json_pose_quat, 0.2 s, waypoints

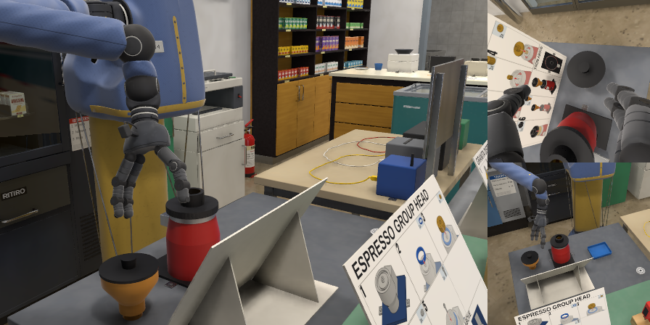R 762 -505 230, 45 -26 -85, -87 -36 -35, 138, tips 0 -82 176, 15 79 178, -15 79 178. Base. Camera 1568 -1037 588, -68 68 -28, 71 71 0
{"arm": {"position": [0.762, -0.505, 0.230], "rotation": [0.026, -0.778, 0.566, -0.270], "gripper": 0.138, "thumb": [0.000, -0.082, 0.176], "index": [0.015, 0.079, 0.178], "middle": [-0.015, 0.079, 0.178]}, "base": [0.000, 0.000, 0.000]}

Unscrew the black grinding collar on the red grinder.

{"arm": {"position": [0.755, -0.474, 0.252], "rotation": [0.048, -0.689, 0.696, -0.197], "gripper": 0.139, "thumb": [0.000, -0.081, 0.176], "middle": [-0.015, 0.080, 0.178]}, "base": [0.000, 0.001, 0.000]}
